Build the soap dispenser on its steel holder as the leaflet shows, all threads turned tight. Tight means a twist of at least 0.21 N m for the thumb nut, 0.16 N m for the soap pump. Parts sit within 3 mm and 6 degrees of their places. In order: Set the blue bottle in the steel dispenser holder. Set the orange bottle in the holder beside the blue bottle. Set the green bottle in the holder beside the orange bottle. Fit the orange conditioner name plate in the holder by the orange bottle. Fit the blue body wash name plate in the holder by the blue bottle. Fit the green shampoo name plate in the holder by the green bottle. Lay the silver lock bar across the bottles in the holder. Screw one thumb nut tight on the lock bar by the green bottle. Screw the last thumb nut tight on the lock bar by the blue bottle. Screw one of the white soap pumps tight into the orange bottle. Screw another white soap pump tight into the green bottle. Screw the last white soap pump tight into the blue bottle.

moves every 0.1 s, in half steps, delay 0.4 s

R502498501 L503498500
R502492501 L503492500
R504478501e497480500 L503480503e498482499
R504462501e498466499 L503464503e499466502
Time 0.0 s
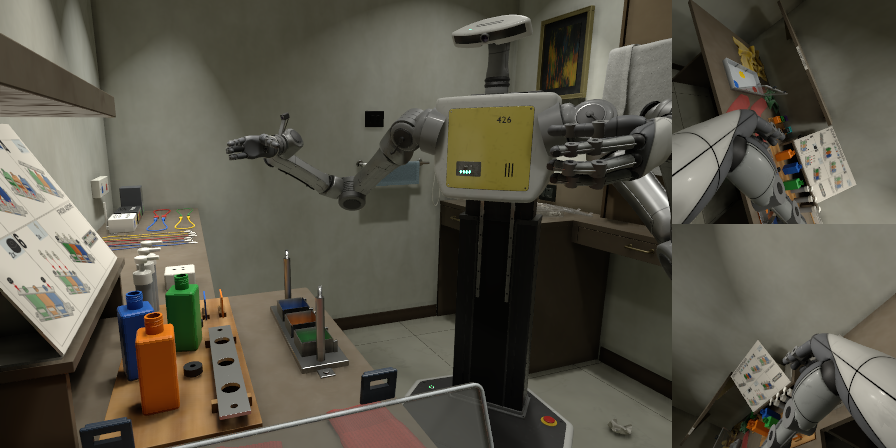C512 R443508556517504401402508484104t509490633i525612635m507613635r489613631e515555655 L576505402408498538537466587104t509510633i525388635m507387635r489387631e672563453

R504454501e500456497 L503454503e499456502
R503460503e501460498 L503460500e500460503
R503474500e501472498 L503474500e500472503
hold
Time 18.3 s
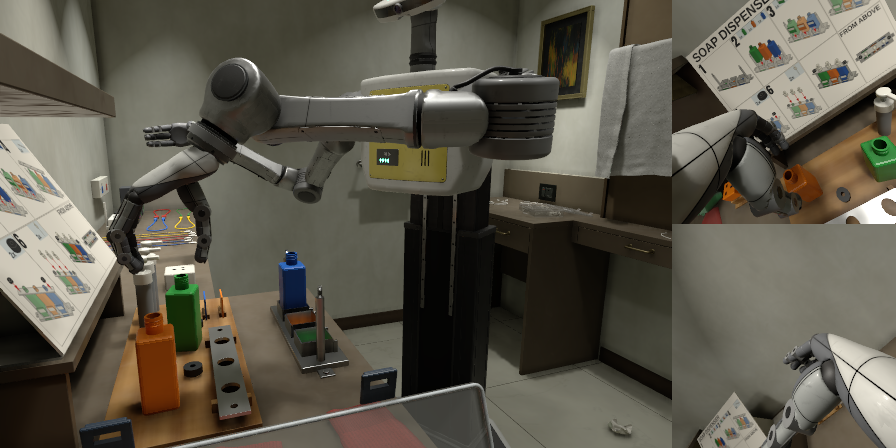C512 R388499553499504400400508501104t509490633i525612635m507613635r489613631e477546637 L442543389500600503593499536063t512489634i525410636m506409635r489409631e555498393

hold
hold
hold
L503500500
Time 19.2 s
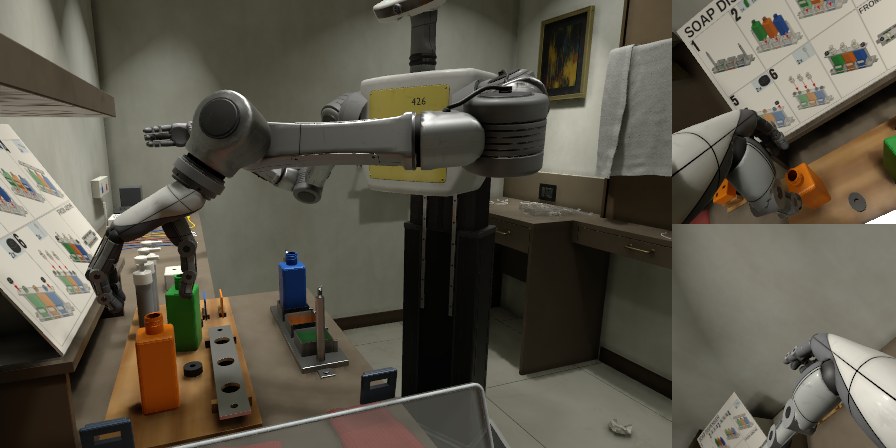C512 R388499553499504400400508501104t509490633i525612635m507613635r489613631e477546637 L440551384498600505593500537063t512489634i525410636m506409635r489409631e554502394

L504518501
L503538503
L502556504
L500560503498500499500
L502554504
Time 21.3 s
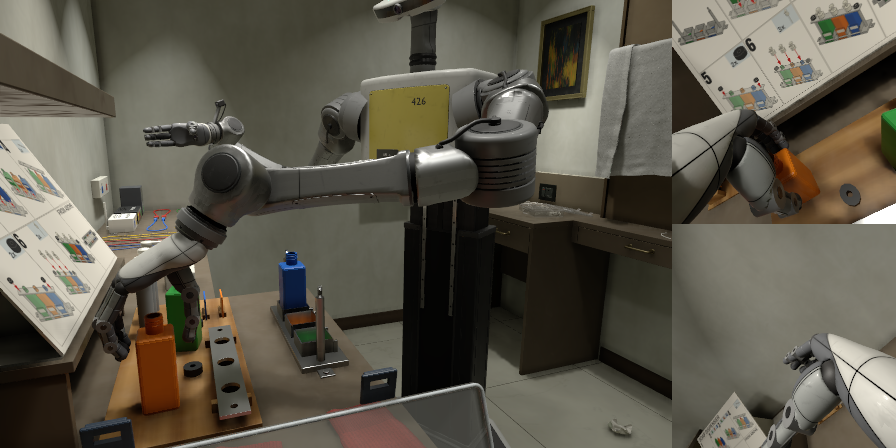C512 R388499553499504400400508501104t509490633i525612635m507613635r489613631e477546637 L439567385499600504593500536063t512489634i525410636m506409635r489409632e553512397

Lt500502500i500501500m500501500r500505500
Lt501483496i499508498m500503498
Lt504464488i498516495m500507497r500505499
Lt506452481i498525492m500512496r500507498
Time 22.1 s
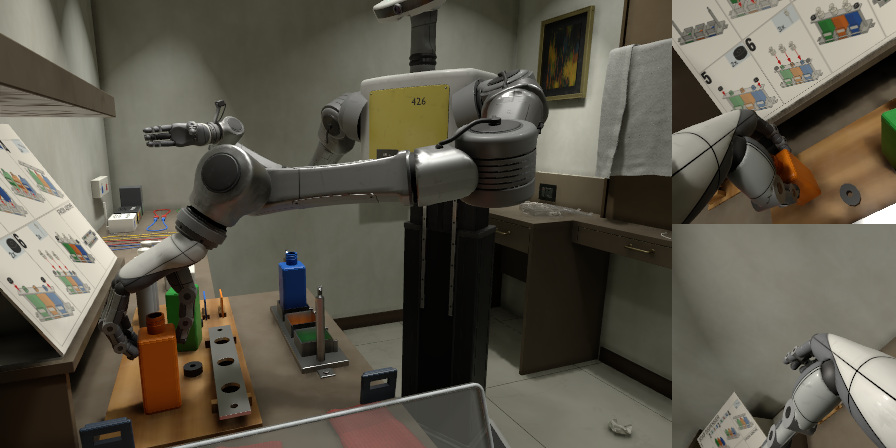C512 R388499552499504400400508501104t509490633i525612635m507613635r489613631e477546637 L439567385499600504593500536040t514478634i525422635m507421635r489421632e553512397

Lt505454481m500515496
Lt505454481
L503486500t505455482r500507498
L503464500t505456482
L509438508t504456483i499527492m500514496
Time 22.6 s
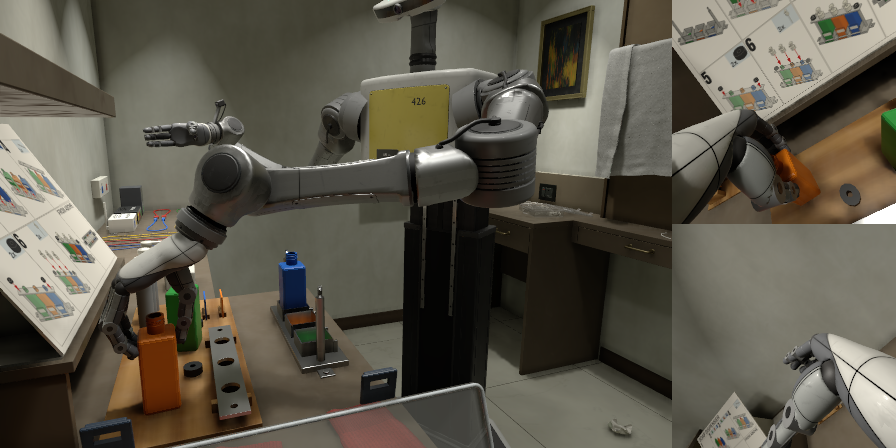C512 R388499553499504400400508501104t509490633i525612635m507613635r489613631e477546637 L439567385499600504593500536039t514477634i524422635m506421635r489422632e553512397

L519420521500502500500t504457483i499526492e514454483
L534416541t504457484
L549426559t504458484i498525493m500513496r500506499
L559442573t504459484
L566458581503502500500t504459485i497524493
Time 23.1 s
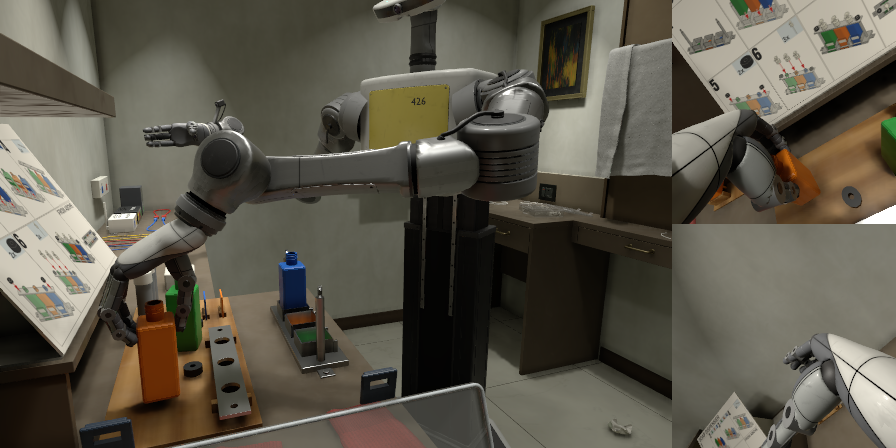C512 R388499552499504400400508501104t509490633i525612635m507613635r489613631e477546637 L440561385499600504593500536039t514477634i524422635m506421635r489422631e554509396

L567470585t504460485m499513496
L570480587501504498500t503460485i497523493e535494490
L569488589t503460485e533498491
L571496590t503460485i498524493e529502493
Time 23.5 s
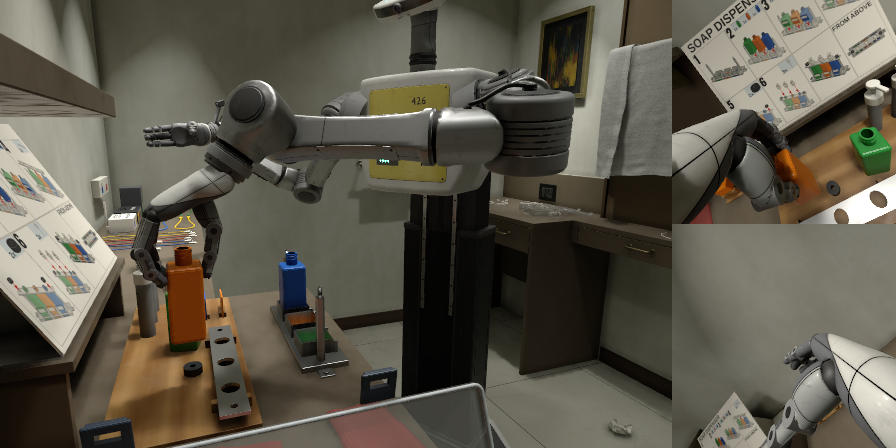C512 R389499553499504400400508501104t509490633i525612635m507613635r489613631e477546637 L450545398498600504593501536040t514478634i526422636m507421635r489421632e564502390

L572506589501502498500t503459485
L570516587t503459485
L567528585t503459485
L562544578501502498500t503460485
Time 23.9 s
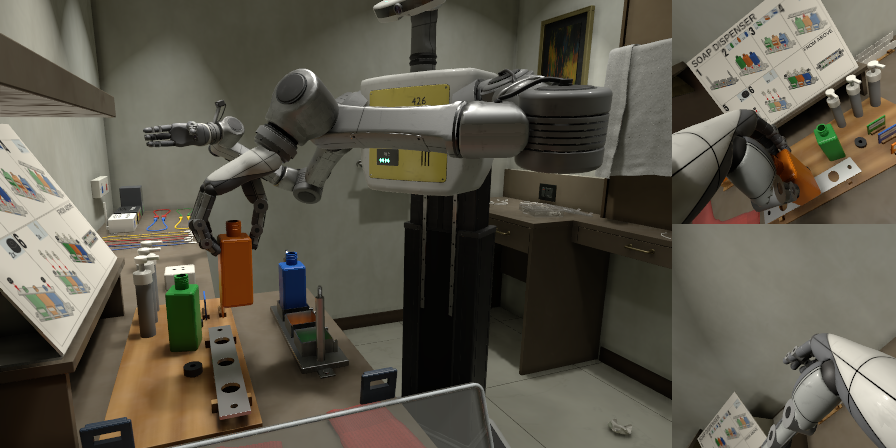C512 R389499553499504400400508501104t509490633i525612635m507613635r489613631e477546637 L462542414498600504594501534040t514478634i525422635m506421635r489421632e571501389

L551556563t503460485
L534560541501502498500t503459485
L517546520t503459485
L508524506501502498500t503459485
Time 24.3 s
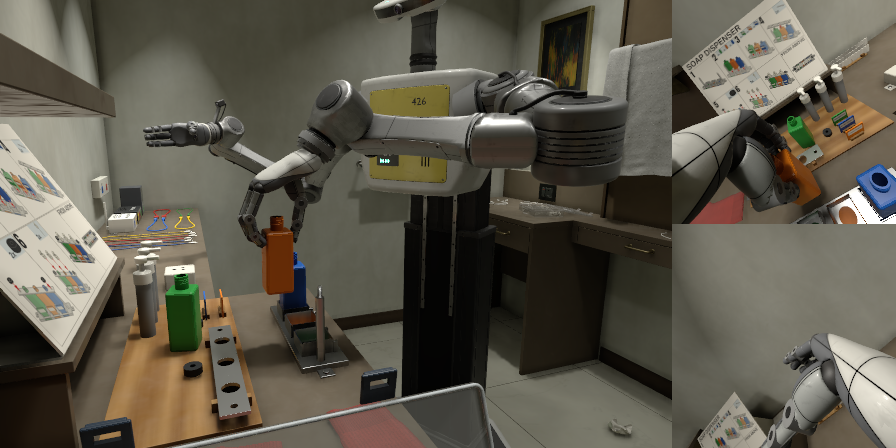C512 R389499553499504400400508501104t509490633i525612635m507613635r489613631e477546637 L477546433498600504594501533040t514478634i525422636m506421635r489421632e576508389

L503504503t503460485
Lt503460485
Lt503459485
L503508500t503459485r500507498
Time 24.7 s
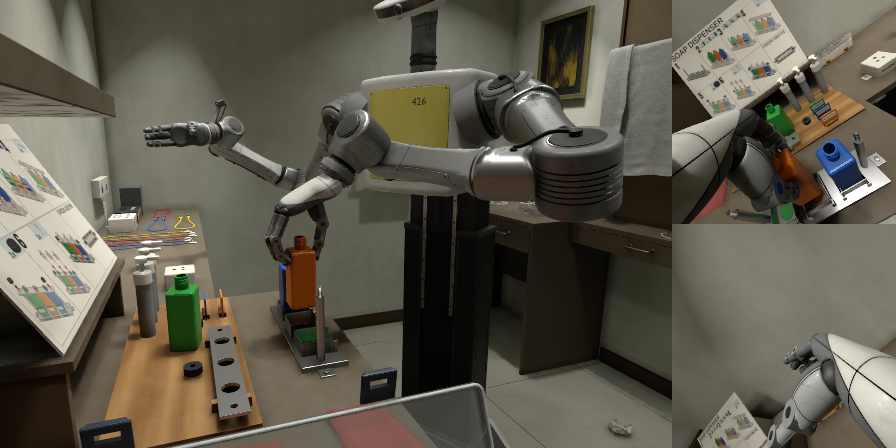C512 R388499553499504400400508501104t509490633i525612635m507613635r489613631e476546637 L483556441498600504595500532040t514478634i525422636m506421635r489421632e577516391

L500526500501500498500t503459485e502514504
L500540500t503460485e502520507
L501540498t503460485r500506499e504522508
L503532500t502460485e505520507
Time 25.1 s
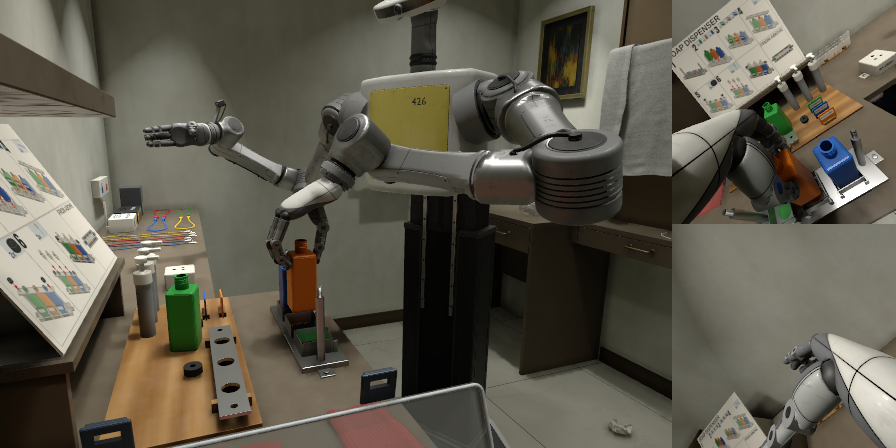C512 R388499553499504400400508501104t509490633i525612635m507613635r489613631e477546637 L483557441499600504595500532040t514478634i525422635m506421635r489421632e577517391

L503524500t503459485
L503516500t502459485
Lt502459485
Lt502459485
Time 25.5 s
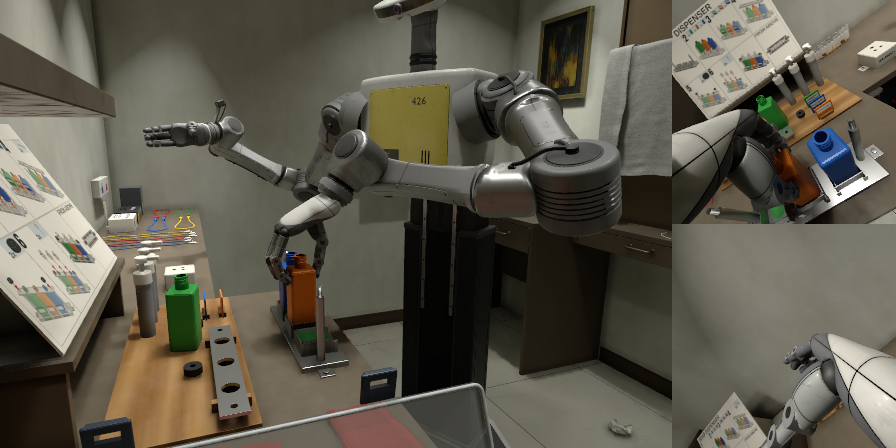C512 R388499552499504400400508501104t509490633i525612635m507613635r489613631e477546637 L482565441499600505595499532040t514478634i525422635m506422635r489421632e578521393

Lt502459485
Lt502459485
Lt500478495i499512498m500506499r500503499
Lt500499500i500501500m500501500r500501500
Lt500501500i500499500m500499500r500499500
hold
Lt500499500i500499500m500499500r500499500
Lt500500499i500499500m500499500r500498500
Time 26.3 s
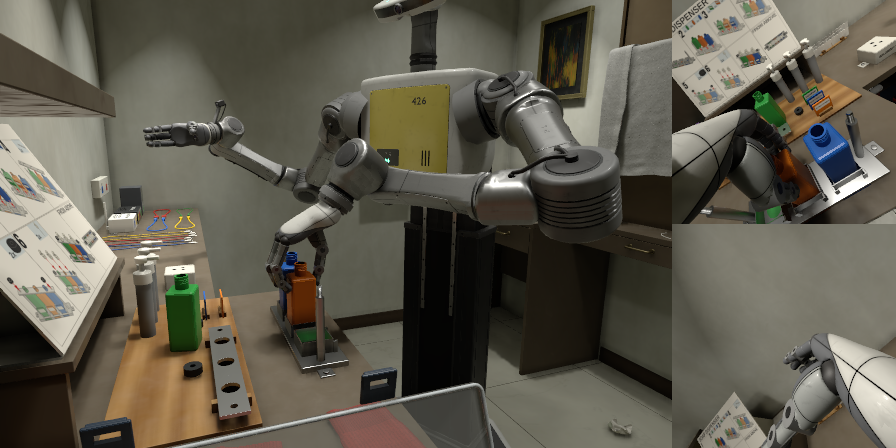C512 R388499553499504400400508501104t509490633i525612635m507613635r489613631e477546637 L482567441499600505595499532041t514478634i525422636m506421636r489421632e579522393

Lt499504500i500495500m500495500r500495500
Lt499507500i500492500m500492500r500492500
Lt499508500i500491500m500491500r500491500
Lt499504500i500495500m500495500r500495500
Lt500501500i500499500m500499500
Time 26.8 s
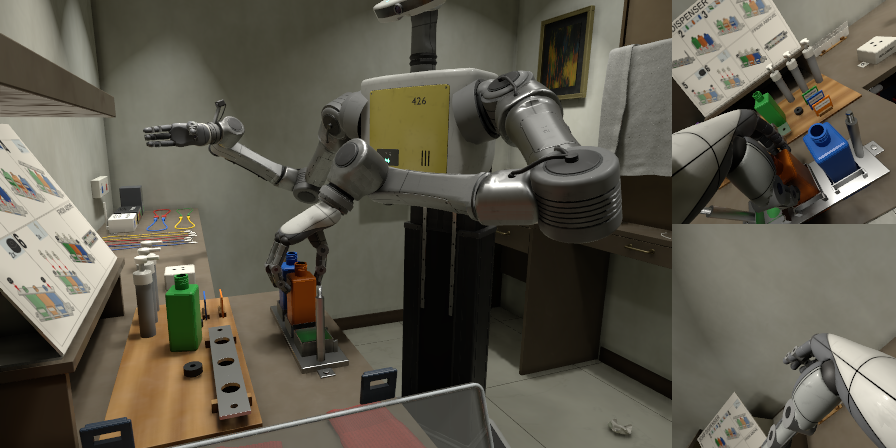C512 R388499553499504400400508501104t509490633i525612635m507613635r489613631e477546637 L482567441499600505595499532045t513481634i525419636m506419636r489419632e579522393

Lt500499500
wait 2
L503474500
L503448497
L503422497
L503408497
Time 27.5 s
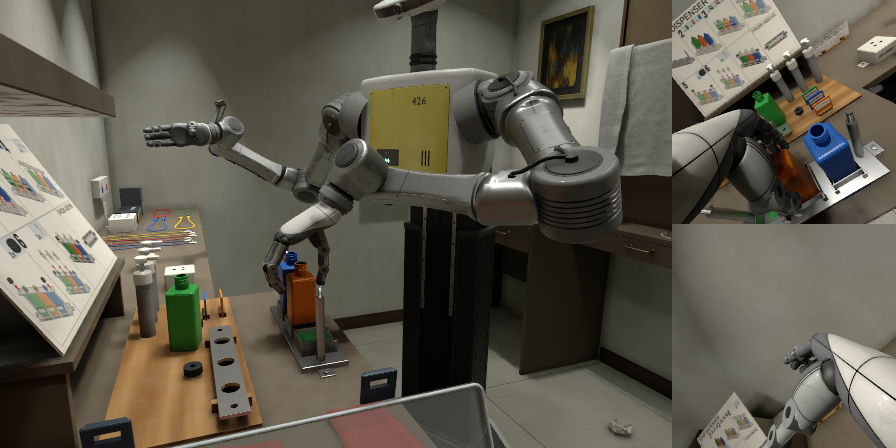C512 R388499553499504400400508501104t509490633i525612635m507613635r489613631e477546637 L482567441499600505595499532060t512487634i525411636m506411636r488410632e579522393

L503400500e484426482
L503404500e484424484
L503422500e488440490
L502444501e488458495
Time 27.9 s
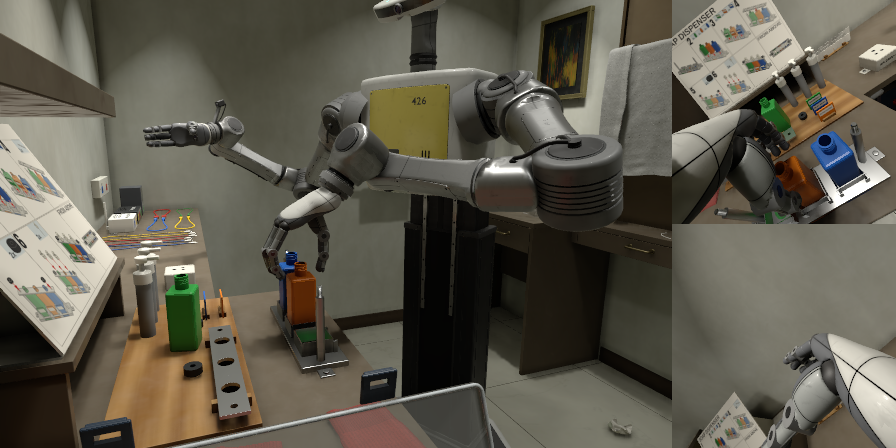C512 R388499553499504400400508501104t509490633i525612635m507613635r489613631e477546637 L482558440499600505595499532060t512487634i525411636m506411636r488410632e578517391

L503470500
hold
hold
hold
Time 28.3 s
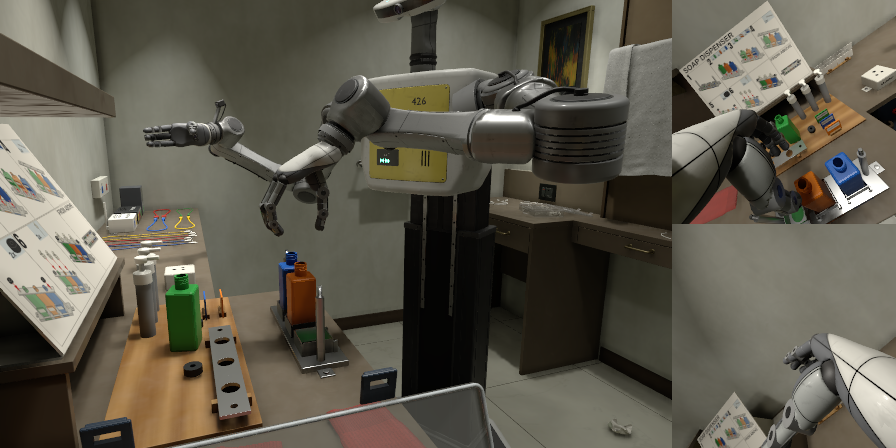C512 R388499553499504400400508501104t509490633i525612635m507613635r489613631e477546637 L482539440499600505595499532060t512487634i525411636m506411636r488410632e575503388

hold
L502498501
L496496499500500503500
L481490492498502509500e498494499
L459482484493506518500e492488501
L435470477488512527500e490484499
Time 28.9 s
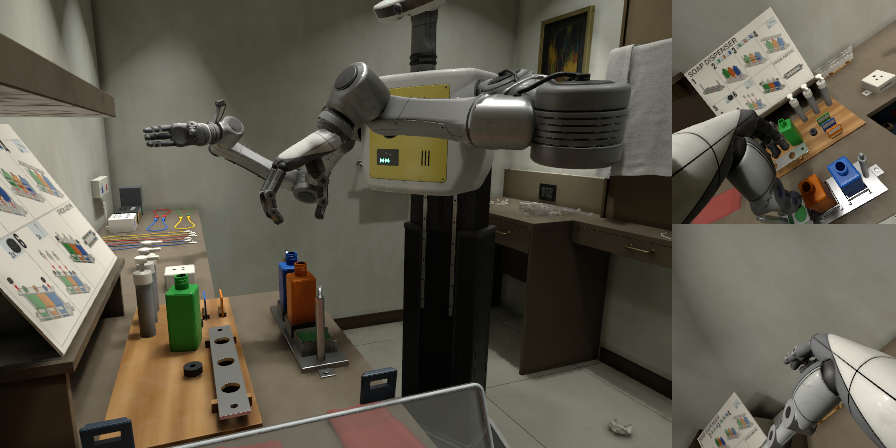C512 R388499553499504400400508501104t509490633i525612635m507613635r489613631e477546637 L482536440499600505595499532060t512487634i525411636m506411636r488410632e574500388

L417460472483518536500e486480501
L405450467474524544500e486480501
L399440465463532547500e483474502
L400436466452540548500e483470502
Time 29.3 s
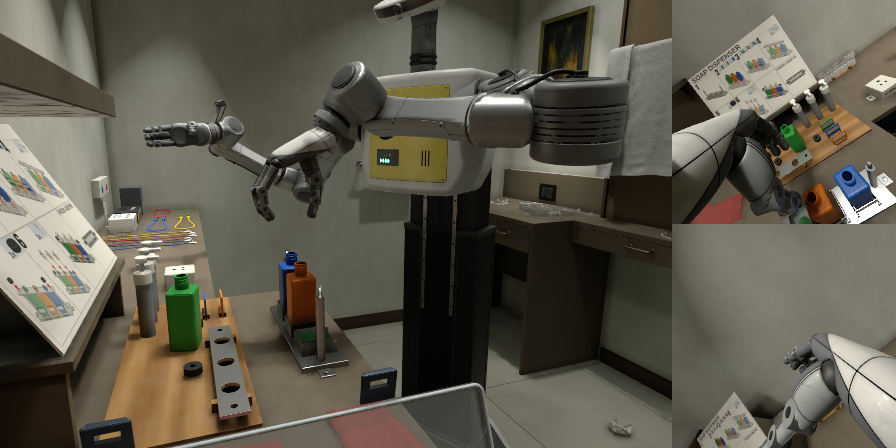C512 R389499553499504400400508501104t509490633i525612635m507613635r489613631e477546637 L477534439494600503595505530060t512487634i525411636m506411636r488410632e573499388

L407438472440548547500e480468502
L420446480429556542500e483466502
L436466489418562533500e483468502
L455492491410564521500e483462504
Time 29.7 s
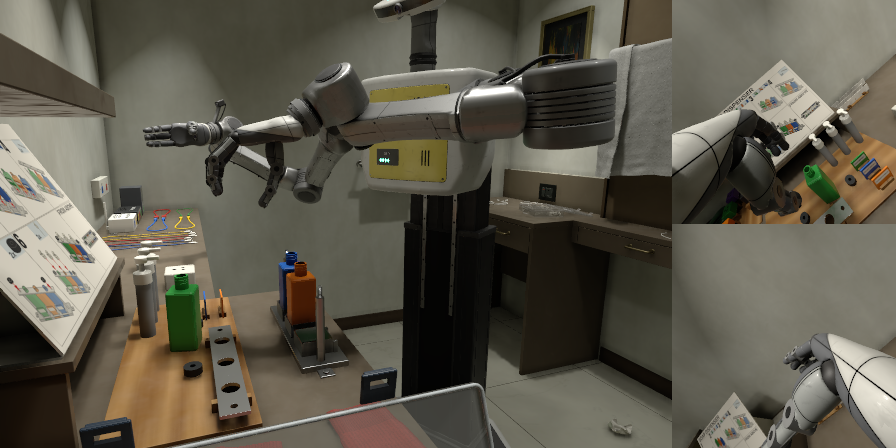C512 R388499553499504400400508501104t509490633i525612635m507613635r489613631e477546637 L454523431462592486592539505060t512487634i525411636m506411636r488410632e569491388

L474526491404566509500e482466506
L491556480403566495500e481466507
L508576462405562483500e484464507
L524588440410556474500
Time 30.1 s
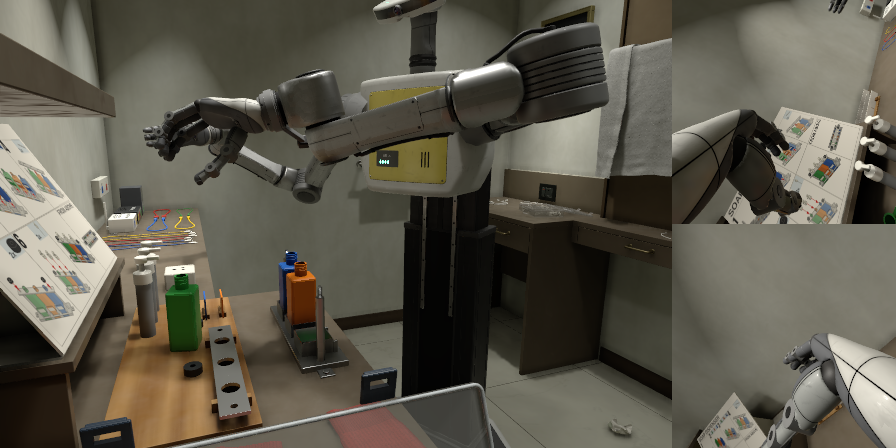C512 R388499553499504400400508501104t509490633i525612635m507613635r489613631e477546637 L438512426435569468574550455060t512487634i525411636m506411636r488410632e567485388

L538592420416546466500
L544584409424538463500e484462510
L546566408437530463500e488470508
L545552415450520466500e489480507
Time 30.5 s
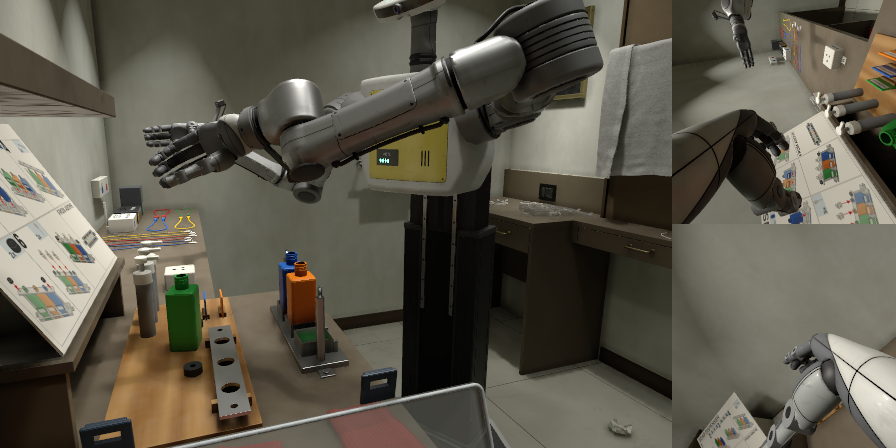C512 R388499553499504400400508501104t509490633i525612635m507613635r489613631e477546637 L434523420418543463537492407060t512487634i525411636m506411636r489410632e563476390

L539534431462512474500e489482507
L526518456476508482500e491488505
L514506480e492494504
L507502495498500496500
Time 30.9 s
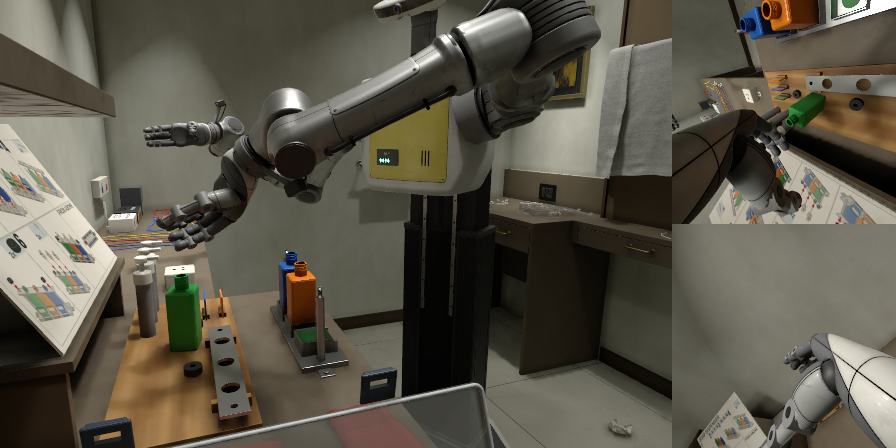C512 R388499553499504400400508501104t509490633i525612635m507613635r489613631e477546637 L442539402418544463505442419060t512487634i525411636m506411636r489410632e562470391

L503500500
hold
hold
L503500505496504499500
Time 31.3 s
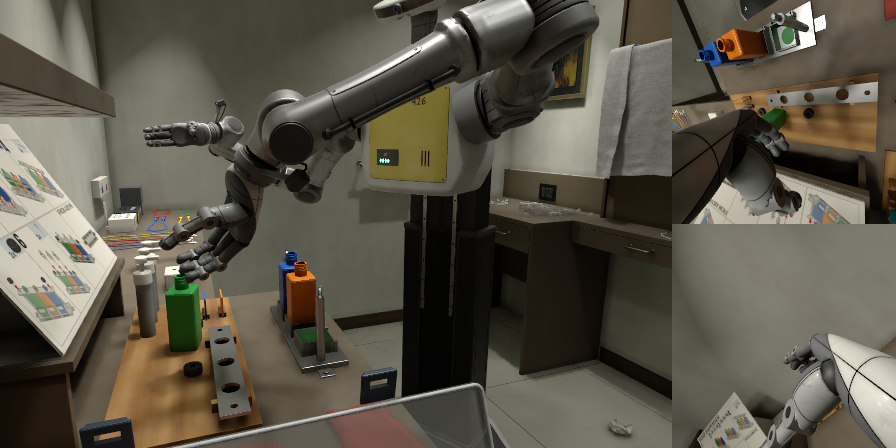C512 R388499553499504400400508501104t509490633i525612635m507613635r489613631e477546637 L447544394421547461494431428060t512487634i525411636m506411636r489410632e561468392

L505504522488516495500
L507512545475536490500e478498508
L512520567460558482500e470498511
L517526577445576475500e456494518
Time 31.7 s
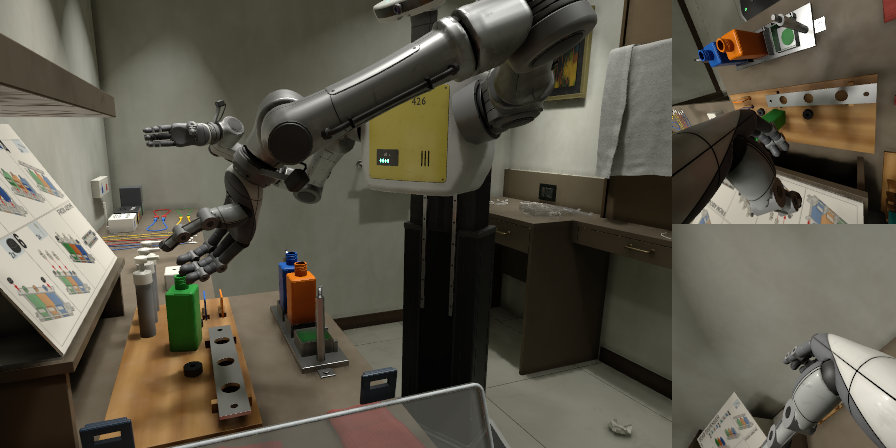C512 R388499553499504400400508501104t509490633i525612635m507613635r489613631e477546637 L447544394421547460494430428060t512487634i525411636m506411636r489410632e561468392

L520526579432590472500e448488525
L522522570421600470500e442486529
L518514557411602470500e438484534
L509502542405602470500e437482538
